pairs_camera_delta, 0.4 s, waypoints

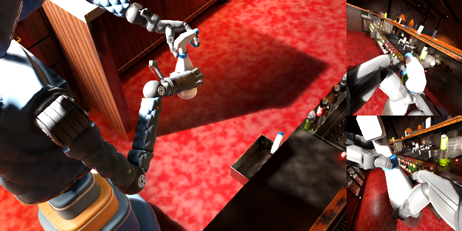R 47 -158 1445, 5 -27 96, 99 -9 -7, 72, tips 17 -1 124, 27 87 125, 6 89 125, -16 86 121. L 50 -239 1360, 47 88 -4, -86 45 -23, 46, tips 17 0 123, 27 -82 125, 6 -44 75, -13 -40 66. Camera 1626, -11 -62 -78

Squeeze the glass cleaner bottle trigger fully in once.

R: position x=+0 y=-1 z=-2 rotation rx=+0.1 ry=+0.0 rz=+0.0 grip=-15 thumb thumb_x=+3 thumb_y=+29 thumb_z=+0 index index_x=-1 index_y=-17 index_z=-1 middle middle_x=+0 middle_y=-9 middle_z=-1 ring ring_x=-1 ring_y=-5 ring_z=+0 | L: position x=-3 y=+2 z=-2 grip=-46 thumb thumb_x=+3 thumb_y=-37 thumb_z=-4 index index_x=-3 index_y=+31 index_z=-6 middle middle_x=+0 middle_y=+0 middle_z=-5 ring ring_x=+0 ring_y=+0 ring_z=-5
